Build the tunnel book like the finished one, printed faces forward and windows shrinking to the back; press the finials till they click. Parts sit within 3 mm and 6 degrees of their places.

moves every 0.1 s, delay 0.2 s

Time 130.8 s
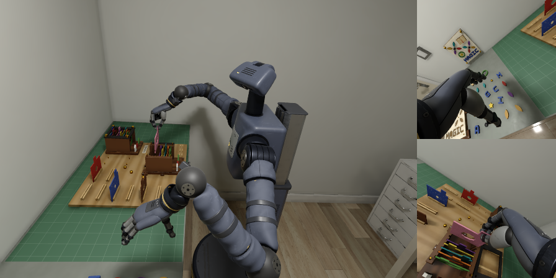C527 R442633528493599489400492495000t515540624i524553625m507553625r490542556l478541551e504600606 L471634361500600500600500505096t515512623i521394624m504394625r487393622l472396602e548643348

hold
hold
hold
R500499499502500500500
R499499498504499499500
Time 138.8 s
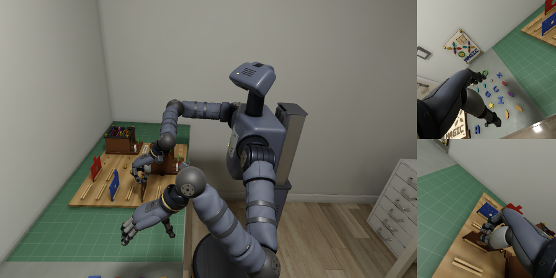C527 R438664455496600499400496494000t515539624i524553626m506554625r490540565l479539559e463609538 L471634361500600500600500505096t515512623i521394624m504394625r487393622l472396602e548644348

R500473507t502516494l500500498e501482508
R501468515r500500497l501501498
R501466526499500500500r500500497l501501498
R501465535
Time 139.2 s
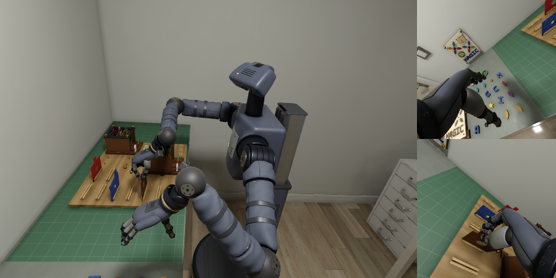C527 R438656456496600499400495494000t515540624i524553626m506554625r490540561l479540555e463604539 L471634360500600500600500505096t515512623i521394624m504394625r487393622l472396602e548644348

R501464538499500500500r500501497l500500498
R501467537499500500500e511484538
R502475538499500500500l500500498e513489538
R502484540499500500500e516494541
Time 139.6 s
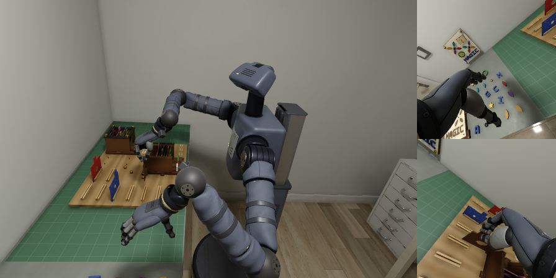C527 R438641470495600498400495494000t515540624i524553626m506554625r490540558l479541553e466597554 L471634361500600500600500505096t515512623i521394624m504394625r487393622l472396602e547644348

R501491545499500500500r499501499l500501499
R501494550498500501500
R502495552
R502495551499500500500r500502499
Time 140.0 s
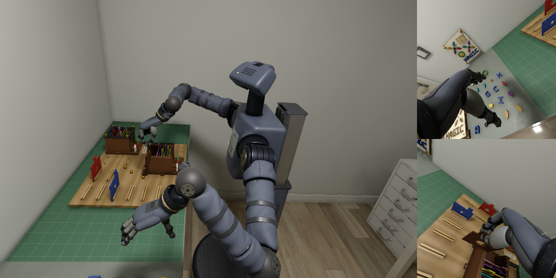C527 R439633488495600496400494494000t515540624i524553626m506554625r490541557l479541551e473594572 L471634360500600500600500505096t515512623i521394624m504394625r487393622l472396602e548644348

R502497544499500500500e532505538
R501500534499500500500e528503530
R500506521
R500511510
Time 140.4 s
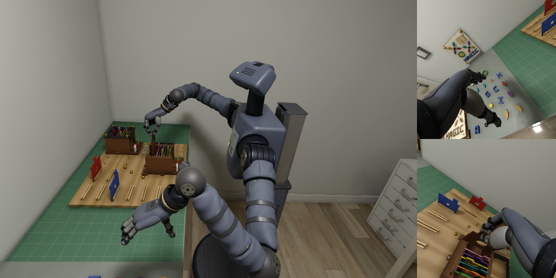C527 R439631509494600493400493494000t515540624i524553626m506554625r490543556l478541551e487598592 L471634361500600500600500505096t515512623i521394624m504394625r487393622l472396602e548643348

R500509503
hold
hold
hold
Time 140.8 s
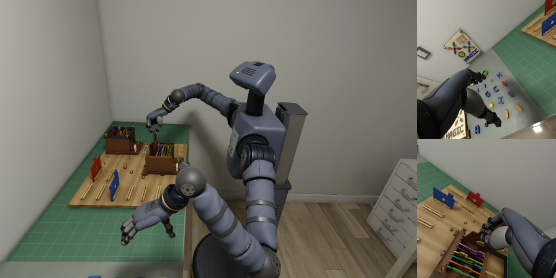C527 R439634515494600493400493494000t515540624i524553626m506554625r490543556l478541551e492600597 L471634361500600500600500505096t515512623i521394624m504394625r487393622l472396602e548643348

hold
R500500500499501500500
R500500500499503501500
R501500500499504501500
R501502500
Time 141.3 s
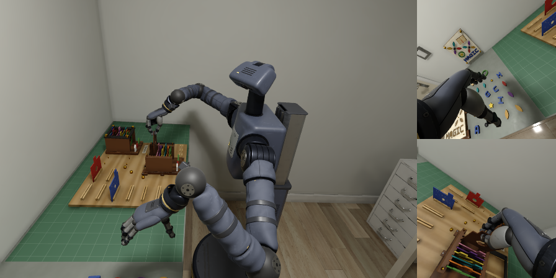C527 R439634515494600492400493495000t515540624i524553626m506554625r490543556l478541551e492600597 L471634361500600500600500505096t515512623i521394624m504394625r487393622l472396602e548643348

R501504500
R500505500499500500500
R500505501
R500504502
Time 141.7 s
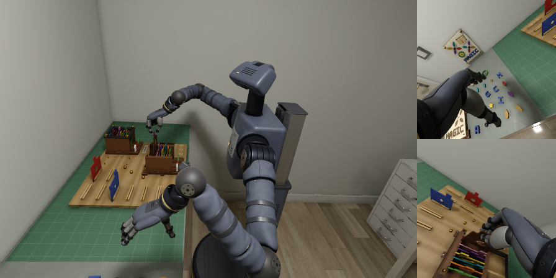C527 R440635515493599492400493498000t515540624i524553626m506554625r490543556l478541551e491600597 L471634361500600500600500505096t515512623i521394624m504394625r487393622l472396602e548643348

R500504502
R500504501501500500500
R501505499502500500500
R501504498502500500500
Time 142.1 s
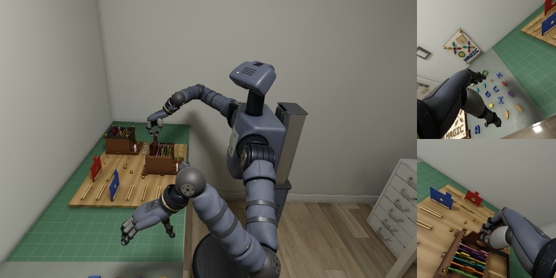C527 R439637516493599491400492499000t515540624i524553626m506554625r490543556l478541551e492601598 L471634361500600500600500505096t515512623i521394624m504394625r487393622l472396602e548643348

hold
hold
hold
hold
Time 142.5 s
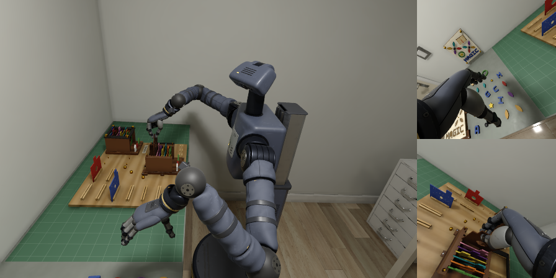C527 R440639515493599493400492498000t515540624i524553626m506554625r490543556l478541551e491602597 L471634361500600500600500506096t515512623i521394624m504394625r487393622l472396602e548643348

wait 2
R500508497503500501500
R500518494505500501500
R500529495504500500500
R499536497
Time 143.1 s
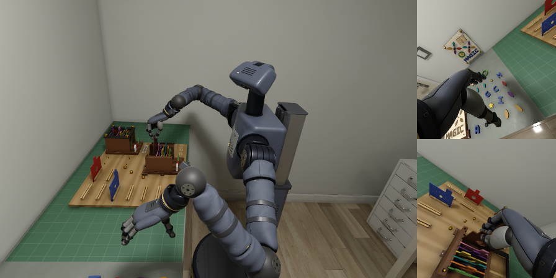C527 R440641515492600496400492498000t515540624i524553626m506554625r490543556l478541551e490602596 L471634361500600500600500505096t515512623i521394624m504394625r487393622l472396602e548643348

R500535500e499513499
R501528501
R500518500
R500510499t502513496i498492497m500495498
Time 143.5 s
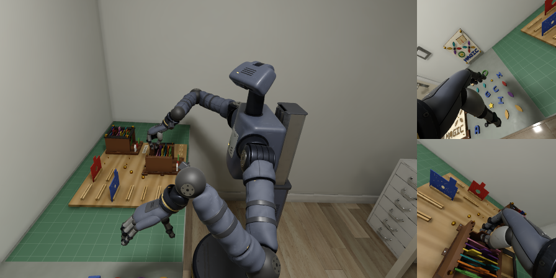C527 R439656514492600499400492498000t515540624i524553626m506554625r490543556l478541551e488608594 L471634361500600500600500505096t515512623i521394624m504394625r487393622l472396602e548643348

R500505500t501504499i499497499m500498499
Rt500499500i500501500m500501500
Rt500498500i500502500m500502500
Rt500497500i500503500m500503500
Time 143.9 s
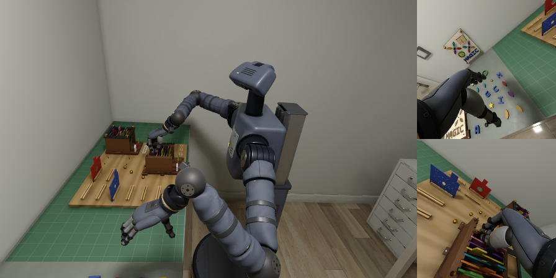C527 R439660514492600498400492498000t515539624i524553626m506554625r490543556l478541551e488610594 L471634361500600500600500506096t515512623i521394624m504394625r487393622l472396602e548643348

Rt500496500i500504500m500504500
Rt500494500i500507500m500506500r500498504l500500503
Rt500496500l500499503
Rr500498507l501498506
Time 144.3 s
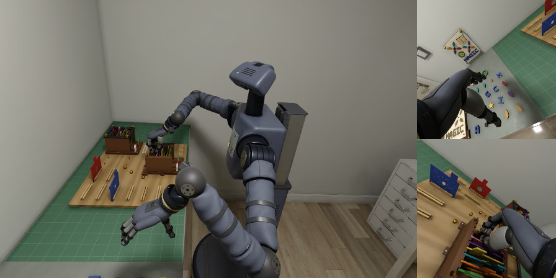C527 R439660514492600498400492498007t515536624i524557626m506558625r490543556l478541551e488610594 L471634361500600500600500505096t515512623i521394624m504394625r487393622l472396602e548643348

Rt500499500r500500504l500499503
Ri499500500r500500504l500500503
Rr500500502l500500502
Rr500500502
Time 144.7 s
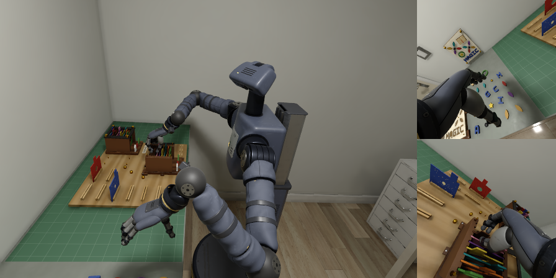C527 R439660514492600498400492498014t515532624i524562626m506562625r490541562l478540556e488610594 L471634361500600500600500505096t515512623i521394624m504394625r487393622l472396602e548643348

Rr500500502
Rl501500501
R500498500r500499501
R500489500
R499479500l500499501
R493473498
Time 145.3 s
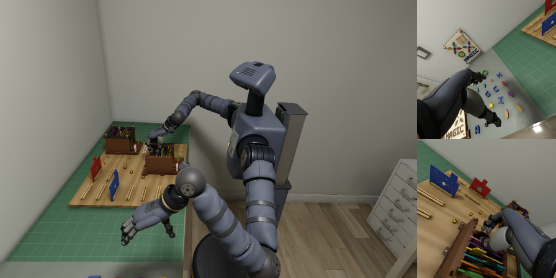C527 R439659514492600498400492498014t515532624i523562626m506562625r490541566l479540559e488610594 L471634361500600500600500505096t515512623i521394624m504394625r487393622l472396602e548643348

R484472495
R471482491501499499500
R461494488e483494482
R453502486e480496476
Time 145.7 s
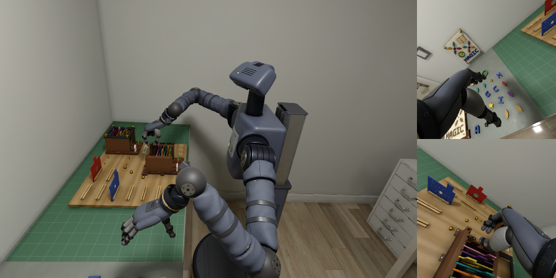C527 R434648512492600498400492498014t515532624i523562626m506562625r490540566l478539560e486606593 L471634361500600500600500505096t515512623i521394624m504394625r487393622l472396602e548643348

R449505485500499500500
R447507484
R447506484500499500500
R447507484
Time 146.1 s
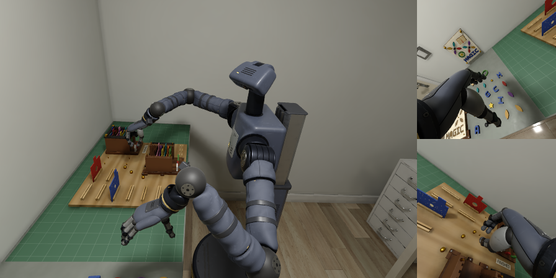C527 R414649506494600499400494496014t515532624i523562626m506562625r490540566l478539560e478604582 L471634361500600500600500506096t515512623i521394624m504394625r487393622l472396602e548643348

R447507484e482502462
R447506484500500500500
R448506485501499500500
R453507486
